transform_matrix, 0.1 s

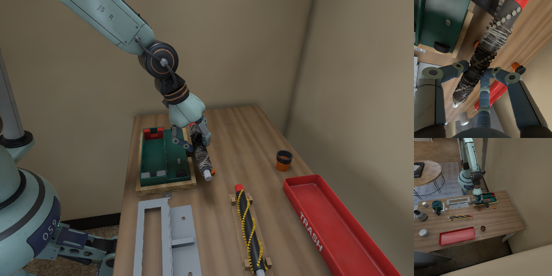R 463 110 135, 37 6 -93, 92 12 37, 20, tips 0 -36 146, 6 7 145, -4 7 146. Base. Camera 455 -423 517, 3 82 -57, 100 -4 -1
matrix: -0.137 0.919 0.370 0.463 0.991 0.125 0.056 0.110 0.005 0.374 -0.927 0.135; gripper: 0.020; thumb: 0.000 -0.036 0.146; index: 0.006 0.007 0.145; middle: -0.004 0.007 0.146
base: 0.000 0.000 0.000

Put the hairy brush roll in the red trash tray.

matrix: -0.137 0.881 0.454 0.510 0.991 0.120 0.067 0.080 0.005 0.459 -0.889 0.138; gripper: 0.018; thumb: 0.000 -0.011 0.138; index: -0.016 -0.010 0.127; middle: 0.019 -0.010 0.126
